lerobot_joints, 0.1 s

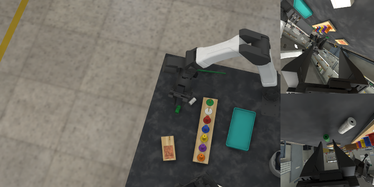R joints 4 18 110 37 48 -69, 429 -188 29, 14 69 -71, -98 19 0, 30. L joints 7 -13 130 35 34 -26, 302 141 120, 16 -85 -50, 79 42 -45, 75. Camera 342 571 1801, 13 -40 -91, -98 -17 -7
{"right_j1.pos": 4.3, "right_j2.pos": 18.3, "right_j3.pos": 109.5, "right_j4.pos": 37.3, "right_j5.pos": 47.5, "right_j6.pos": -68.8, "right_grip.pos": 41, "left_j1.pos": 6.7, "left_j2.pos": -12.5, "left_j3.pos": 129.9, "left_j4.pos": 35.2, "left_j5.pos": 34.4, "left_j6.pos": -26.2, "left_grip.pos": 100}

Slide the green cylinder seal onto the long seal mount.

{"right_j1.pos": 4.3, "right_j2.pos": 19.4, "right_j3.pos": 110.9, "right_j4.pos": 34.7, "right_j5.pos": 47.5, "right_j6.pos": -68.7, "right_grip.pos": 41, "left_j1.pos": 6.7, "left_j2.pos": -12.5, "left_j3.pos": 129.9, "left_j4.pos": 35.2, "left_j5.pos": 34.4, "left_j6.pos": -26.2, "left_grip.pos": 100}
